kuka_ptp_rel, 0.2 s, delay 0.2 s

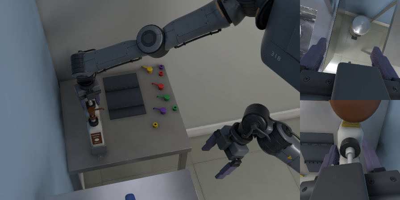R joints 57 21 78 19 65 -31 162, 485 -585 970, -1 0 -100, 98 -18 -1, 50. L joints 12 18 -57 132 -1 -100 45, 350 -3 1185, 47 -15 -87, -30 -96 0, 94. Torso joints 685. Base. Camera 864 371 2243, -36 -51 -78, -81 58 0

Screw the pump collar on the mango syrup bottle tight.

R: PTP_REL {A1 -1.43, A2 -1.13, A3 -5.14, A4 1.56, A5 -0.60, A6 -5.11, A7 -14.96}
L: PTP_REL {A1 -0.03, A2 0.07, A3 0.00, A4 0.01, A5 0.00, A6 0.06, A7 0.01}
